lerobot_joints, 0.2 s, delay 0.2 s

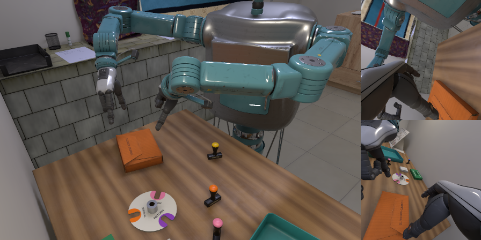R joints 127 69 -116 110 95 -40 20, 549 -268 957, 2 23 -97, 92 37 10, 63, tips 15 -7 124, 15 100 126, 6 43 74. L joints 100 0 -83 61 128 -68 -97, 498 -150 957, 17 -42 -89, 80 58 -12, 65, tips 15 8 124, 15 -101 125, 6 -44 74. Torso joints 215. Base. Camera 1013 247 1339, -72 -45 -53, -51 86 -3
{"right_j1.pos": 126.8, "right_j2.pos": 69.5, "right_j3.pos": -115.9, "right_j4.pos": 109.6, "right_j5.pos": 95.0, "right_j6.pos": -40.3, "right_j7.pos": 20.2, "right_grip.pos": 66, "right_thumb_x.pos": 15.1, "right_thumb_y.pos": -6.6, "right_thumb_z.pos": 124.4, "right_index_x.pos": 15.3, "right_index_y.pos": 99.7, "right_index_z.pos": 125.6, "right_middle_x.pos": 6.1, "right_middle_y.pos": 43.5, "right_middle_z.pos": 74.4, "left_j1.pos": 100.1, "left_j2.pos": -0.3, "left_j3.pos": -83.2, "left_j4.pos": 60.8, "left_j5.pos": 128.0, "left_j6.pos": -68.0, "left_j7.pos": -97.5, "left_grip.pos": 68, "left_thumb_x.pos": 14.7, "left_thumb_y.pos": 7.8, "left_thumb_z.pos": 124.3, "left_index_x.pos": 14.7, "left_index_y.pos": -101.5, "left_index_z.pos": 124.9, "left_middle_x.pos": 6.1, "left_middle_y.pos": -43.8, "left_middle_z.pos": 74.3, "t1.pos": 214.6, "forward.pos": 0.0, "left.pos": 0.0, "turn_left.pos": 0.0}

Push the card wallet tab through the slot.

{"right_j1.pos": 128.0, "right_j2.pos": 71.1, "right_j3.pos": -114.9, "right_j4.pos": 109.9, "right_j5.pos": 96.7, "right_j6.pos": -42.6, "right_j7.pos": 18.5, "right_grip.pos": 74, "right_thumb_x.pos": 15.1, "right_thumb_y.pos": -11.7, "right_thumb_z.pos": 123.4, "right_index_x.pos": 15.2, "right_index_y.pos": 106.1, "right_index_z.pos": 124.2, "right_middle_x.pos": 6.1, "right_middle_y.pos": 43.5, "right_middle_z.pos": 74.6, "left_j1.pos": 100.6, "left_j2.pos": 3.2, "left_j3.pos": -82.6, "left_j4.pos": 67.0, "left_j5.pos": 127.8, "left_j6.pos": -67.2, "left_j7.pos": -94.5, "left_grip.pos": 75, "left_thumb_x.pos": 14.8, "left_thumb_y.pos": 12.8, "left_thumb_z.pos": 122.6, "left_index_x.pos": 14.8, "left_index_y.pos": -105.2, "left_index_z.pos": 123.3, "left_middle_x.pos": 6.1, "left_middle_y.pos": -43.8, "left_middle_z.pos": 74.4, "t1.pos": 214.4, "forward.pos": 0.0, "left.pos": 0.1, "turn_left.pos": 0.0}
